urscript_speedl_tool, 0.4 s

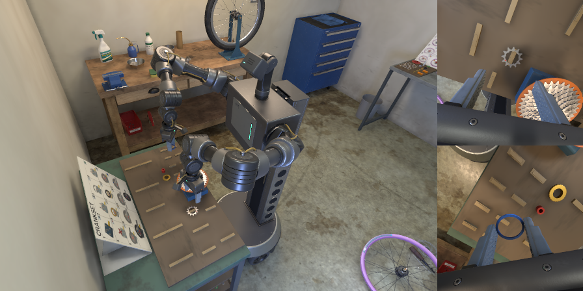R -208 909 970, 0 100 0, -18 0 -98, 41. L -74 899 659, 0 100 0, -63 0 77, 71. Base. Camera 1905, 3 68 73, 100 -4 0

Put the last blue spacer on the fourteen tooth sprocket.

speedl(in_tool([0.160, 0.158, -0.016, 0.00, 0.00, 0.00]), a=5) # right
rq_move(191) # right
speedl(in_tool([0.079, -0.114, -0.001, 0.00, 0.00, 0.00]), a=5) # left
rq_move(91) # left
set_base([0.000, 0.000, 0.000])
